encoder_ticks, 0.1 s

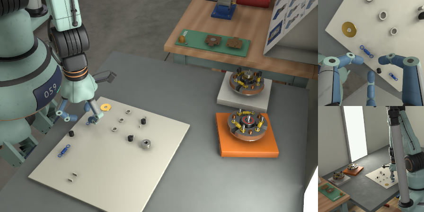R joints 21 22 145 22 7 36, 239 -105 38, -1 0 -100, 19 -98 0, 38, tips 0 -27 132, 23 14 133, -23 13 133. Torso joints 276. Base. Camera 666 -708 717, -24 70 -67, 95 32 0
2289,2298,3699,2299,2124,2460,38,0,-27,132,23,14,133,-23,13,133,276,0,0,2048

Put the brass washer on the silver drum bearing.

2290,2289,3691,2302,2136,2457,38,0,-27,133,23,13,133,-23,13,132,271,0,0,2048
